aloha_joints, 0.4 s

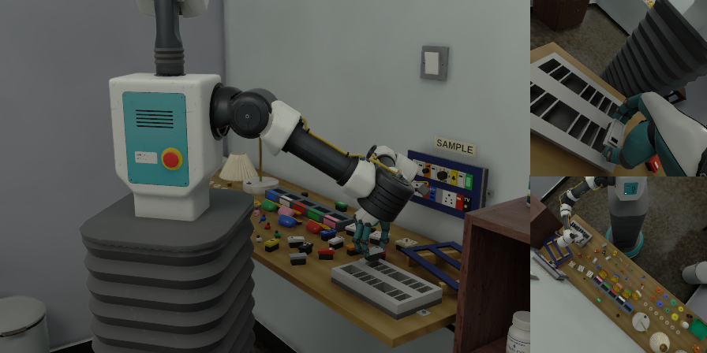R joints -2 59 101 91 -115 -119, 262 -435 84, 0 1 -100, -73 68 1, 43, tips 15 16 124, 24 74 125, 6 73 125, -11 43 56, -22 42 51. Torso joints 437. Base. Camera -1187 -515 682, 93 24 -27, 24 -97 -1
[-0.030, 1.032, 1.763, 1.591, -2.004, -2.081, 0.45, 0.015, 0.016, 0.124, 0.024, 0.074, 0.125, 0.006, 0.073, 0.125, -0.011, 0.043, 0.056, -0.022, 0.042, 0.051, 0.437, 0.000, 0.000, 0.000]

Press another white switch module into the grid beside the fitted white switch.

[-0.023, 1.020, 1.746, 1.570, -2.013, -2.093, 0.29, 0.016, 0.035, 0.121, 0.023, 0.065, 0.123, 0.006, 0.063, 0.121, -0.011, 0.043, 0.056, -0.022, 0.042, 0.051, 0.437, 0.000, 0.000, 0.000]
